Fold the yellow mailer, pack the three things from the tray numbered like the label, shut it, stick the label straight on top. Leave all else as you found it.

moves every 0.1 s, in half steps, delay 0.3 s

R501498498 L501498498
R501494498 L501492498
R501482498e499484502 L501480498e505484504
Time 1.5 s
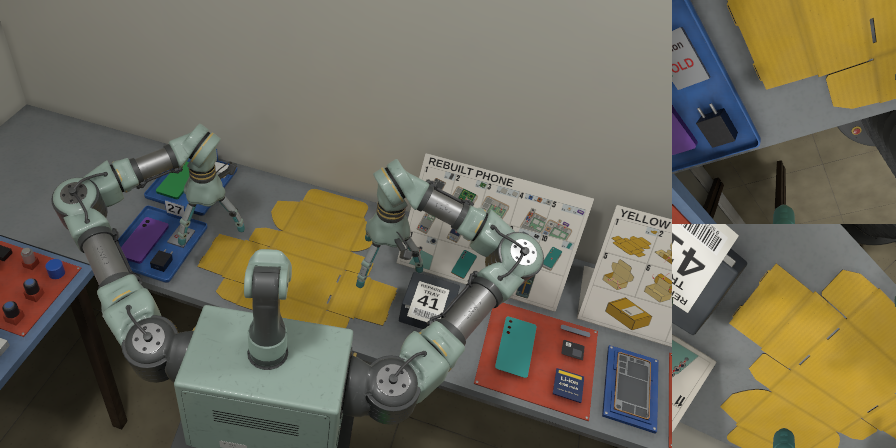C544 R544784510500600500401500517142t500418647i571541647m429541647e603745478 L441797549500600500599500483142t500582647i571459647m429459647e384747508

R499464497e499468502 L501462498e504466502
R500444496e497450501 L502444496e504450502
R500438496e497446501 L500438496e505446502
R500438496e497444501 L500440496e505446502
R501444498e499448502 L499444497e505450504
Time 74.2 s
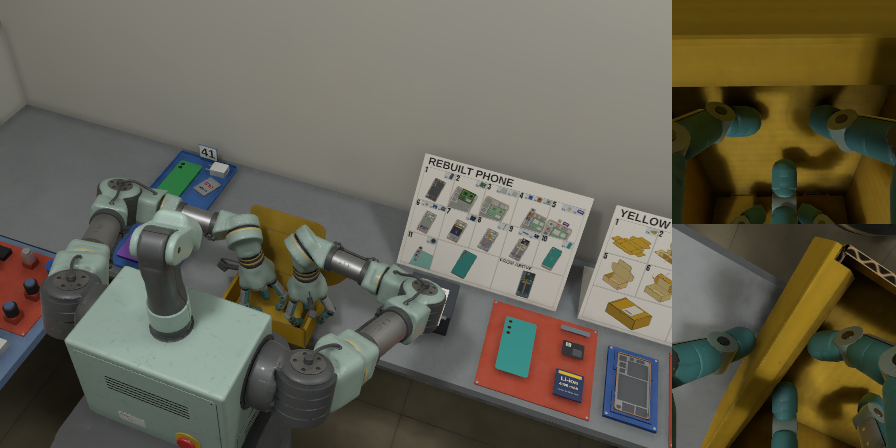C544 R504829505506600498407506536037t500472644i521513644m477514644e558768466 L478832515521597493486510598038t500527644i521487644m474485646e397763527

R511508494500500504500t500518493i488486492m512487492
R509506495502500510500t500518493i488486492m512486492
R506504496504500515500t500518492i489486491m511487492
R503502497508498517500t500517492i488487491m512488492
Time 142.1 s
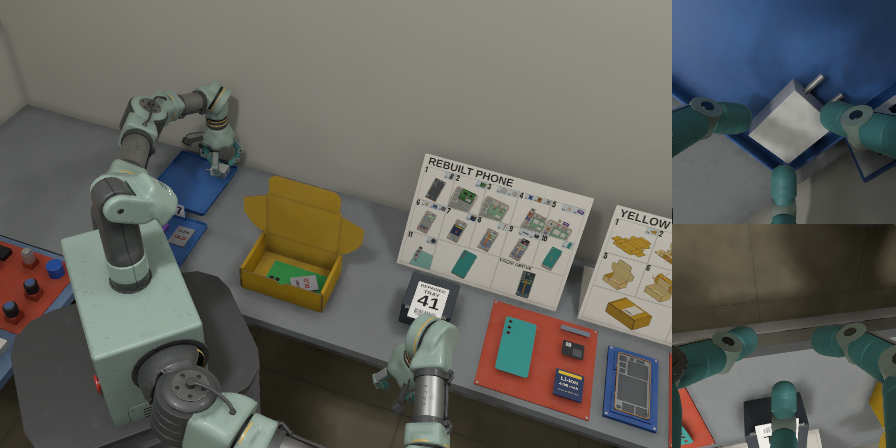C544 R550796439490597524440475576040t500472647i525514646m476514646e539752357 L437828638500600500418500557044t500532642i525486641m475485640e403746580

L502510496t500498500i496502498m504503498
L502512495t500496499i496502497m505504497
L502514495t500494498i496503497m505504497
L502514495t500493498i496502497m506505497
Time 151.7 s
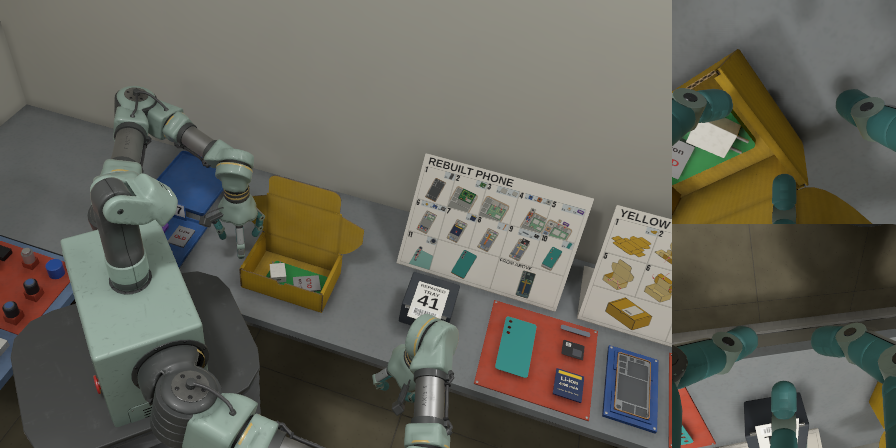C544 R550796439490597524440475576040t500472647i525514646m476514646e539752357 L460808546500600500406500535074t500545647i539478647m461478646e399739580

L508498497500502500500 B501499507
L508498497500504500500 B501498508
L508498497 B501498509
L511498494500506500500 B501497510
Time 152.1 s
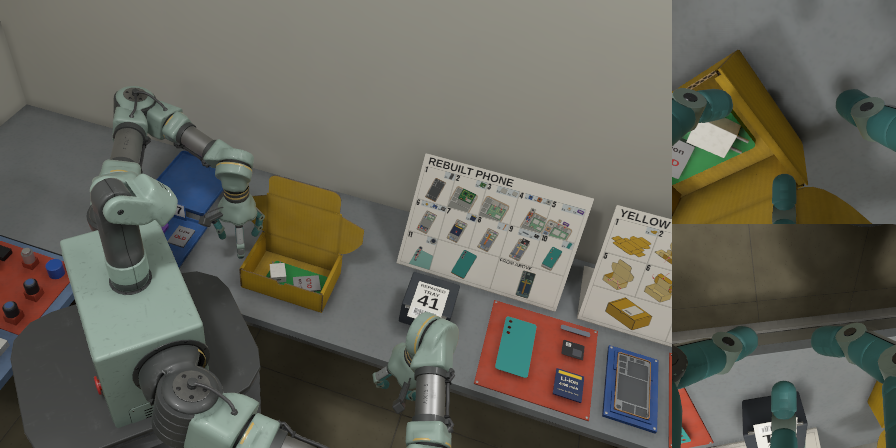C544 R550796440490597524439475575040t500472647i525514646m476514646e540752358 L460808546500600500406500535074t500545647i539478647m461478646e399738580

L513498495500506500500 B502497511
L514498493500506500500 B502497513
L516496494500506500500 B502497514
L518498495500506500500 B502497515
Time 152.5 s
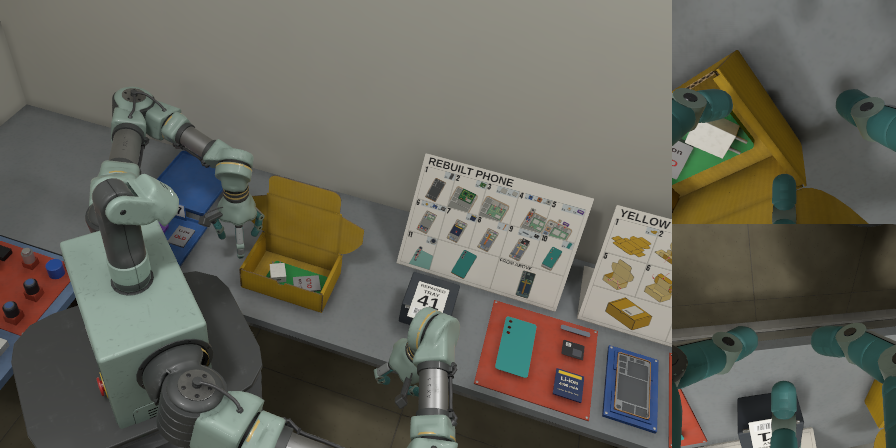C544 R551796442489597523437475574040t500472647i525514646m476514646e543752360 L460808546500600500406500535074t500545647i539478647m461478646e398738579

L518496495500508500500 B503496516
L520498494500508500500 B503496517
L522498495500510500500 B502496518
L523498493503510499500 B502496519
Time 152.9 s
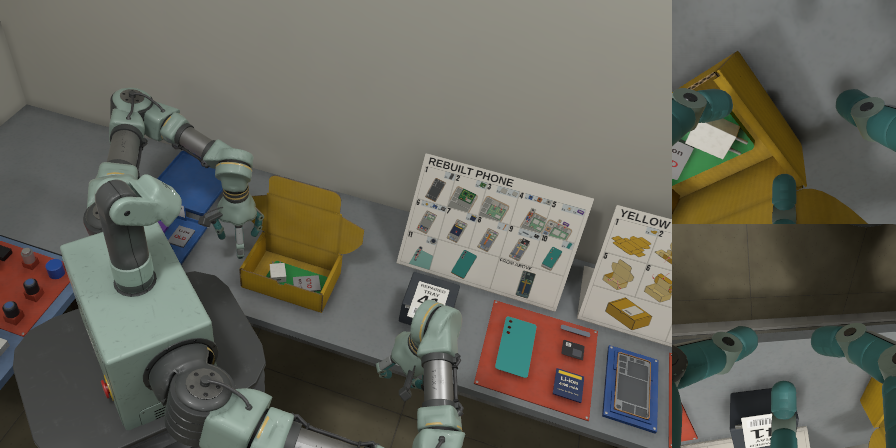C544 R552796447488597523434475571040t500472647i525514646m476514646e547752364 L459808546500600500406500535074t500545647i539478647m461478646e397738577

L523498493501510498500 B503495520
L523498493501508498500 B503495521
L527498493500510500500 B503495522
L527496493500510500500 B503495523
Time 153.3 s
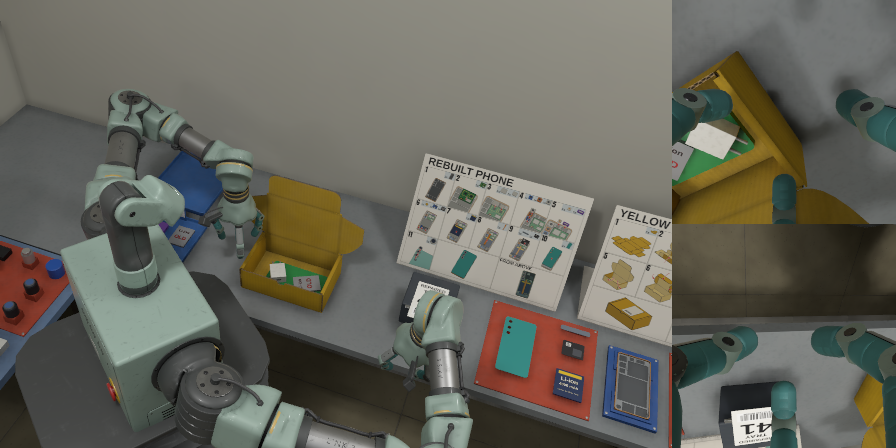C544 R553796451487597522431475568040t500472647i525514646m476514646e552752369 L460808546500600500406500535074t500545647i539478647m461478646e396738576

L527496493500512500500 B504494524
L529496493500510500500 B504494524
L530498492500512500500 B504494524
L530498492500512500500 B503495525
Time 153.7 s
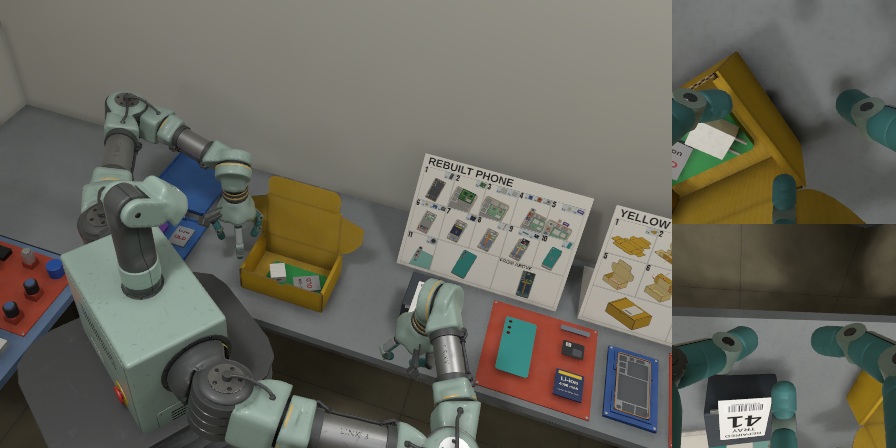C544 R553796459486597521427475563040t500472647i525514646m476514646e558752376 L459808546500600500406500535074t500545647i539478647m461478646e395738573

L530498492500512500500 B503494526
L530498492500512500500 B504494526
L530496492500512500500 B504494526
L535496491500512500500 B504494527
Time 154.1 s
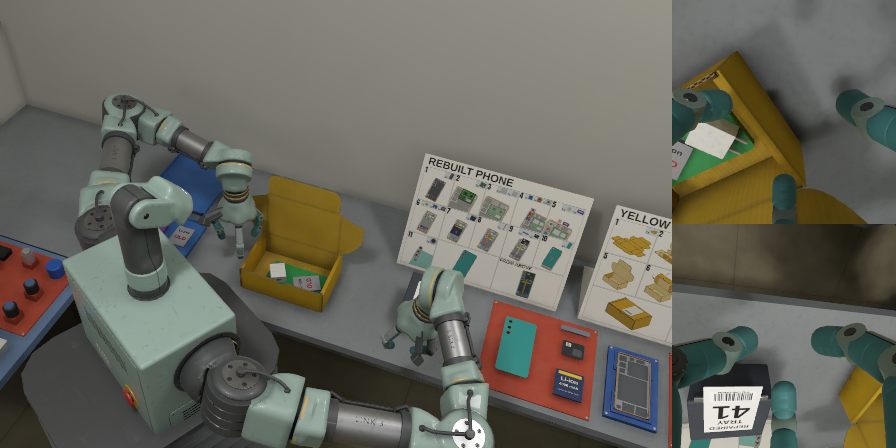C544 R554796465484597521423475559040t500472647i525514646m476514646e564752384 L459808546500600500406500535074t500545647i539478647m461478646e394737571

L534498493500512500500e542494504 B504494527
L533498491501514498500e545492503 B504494527
L533498491501514498500 B504494527
L533498491501514498500 B504493528
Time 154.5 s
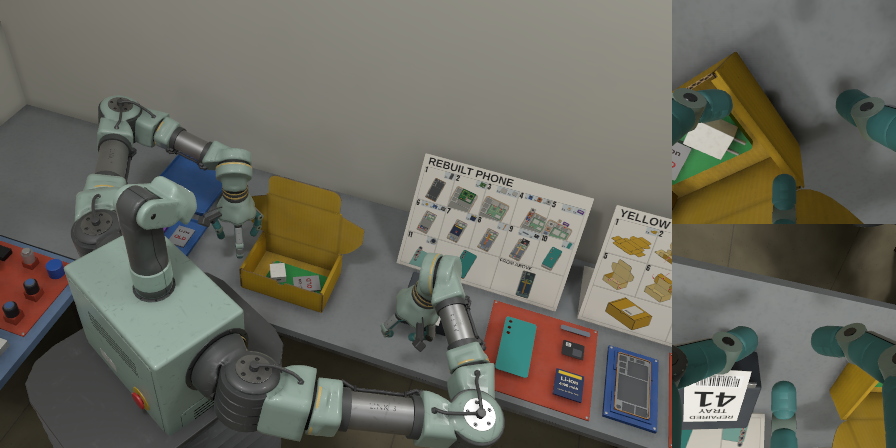C544 R554796474483597519418475552040t500472647i525514646m476514646e569752393 L459808546500600500406500534074t500545647i539478647m461478646e393737567

L531498490500512500500 B504493528
L533498491500512500500 B504494527
L533498491500512500500 B504494527
L532498492500512500500 B504494527
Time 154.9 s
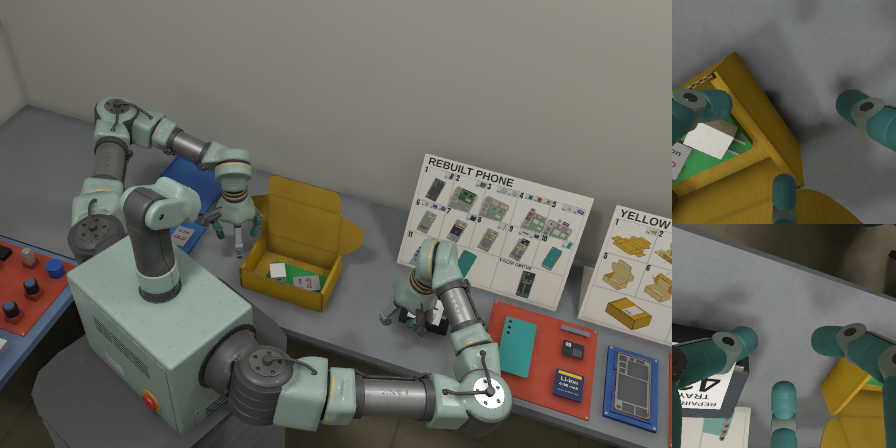C544 R553796483481597518415475546040t500472647i525514646m476514646e575752403 L459808546500600500406500535074t500545647i539478647m461478646e392736564

L532498492500512500500 B504494527
L532496492500512500500 B504494526
L531496490500512500500 B504494526
L530498492500512500500 B504494525
